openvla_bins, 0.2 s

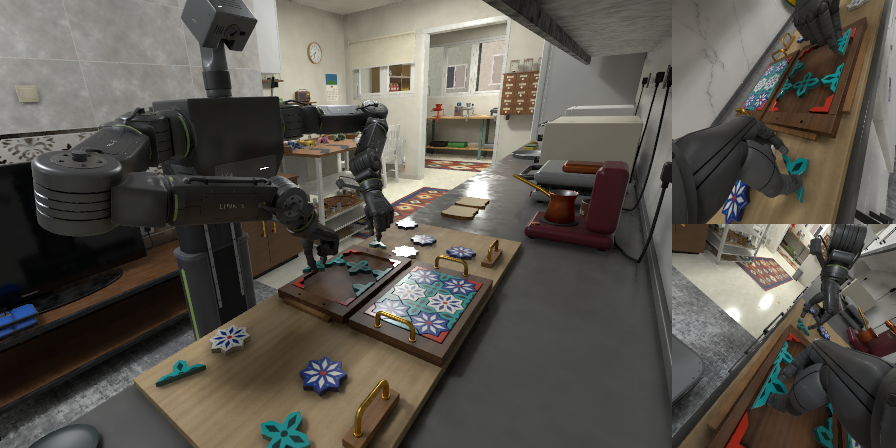R -38 89 750, 4 94 34, 62 -29 73, 8, tips 13 24 105, 13 52 106, 6 37 58, -8 34 52, -18 34 47. L 106 29 916, 5 94 34, -30 -31 90, 18, tips 13 -18 105, 13 -61 106, 5 -37 62, -8 -34 56, -18 -33 50. Base. Camera 1294, -5 -94 -34

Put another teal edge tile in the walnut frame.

130 133 130 130 127 129 0 128 128 128 128 128 128 128 128 128 128 128 128 128 128 128 127 133 130 128 128 128 58 128 128 128 128 128 128 128 128 128 128 128 128 128 128 128 128 128 128
